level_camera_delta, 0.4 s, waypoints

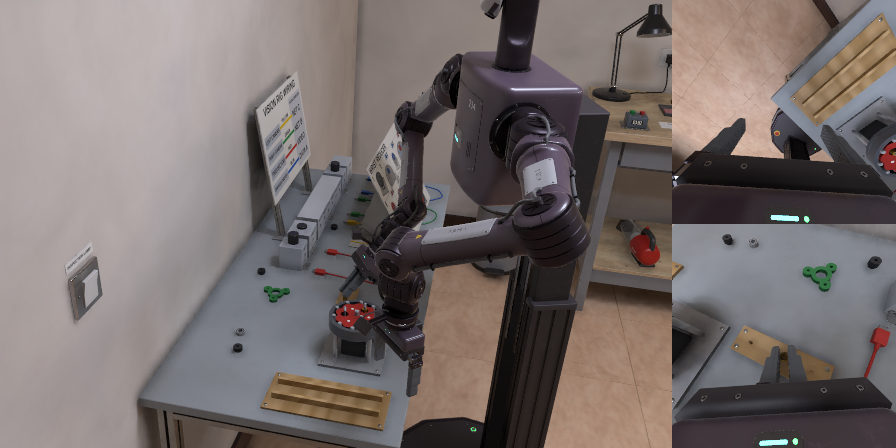R 59 1027 1553, -60 78 -18, -29 0 96, 11. L 145 898 1076, 1 100 1, -47 0 88, 109. Base. Camera 1069, 1 47 88, 100 -3 0

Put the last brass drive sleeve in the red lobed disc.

R499451487500495500489 L500500500 B500500500
